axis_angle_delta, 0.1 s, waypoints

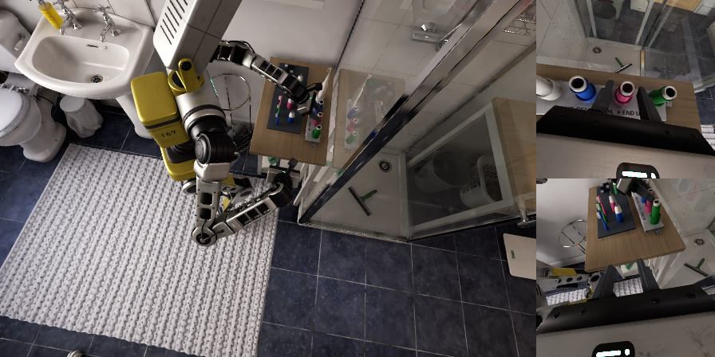R 288 -247 135, 44 69 -58, 84 -54 0, 39. L 549 -53 70, 59 -44 -68, -60 -80 0, 41. Base. Camera 42 -573 973, 18 32 -93, 93 -37 5

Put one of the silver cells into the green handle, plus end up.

right position: -0.1 0.0 0.0; rotation: 0.66 -0.73 0.18 0.5
left position: -2.3 3.3 4.1; rotation: -0.44 0.07 0.89 0.5; gripper: 3.7
base: 0.0 0.0 0.0
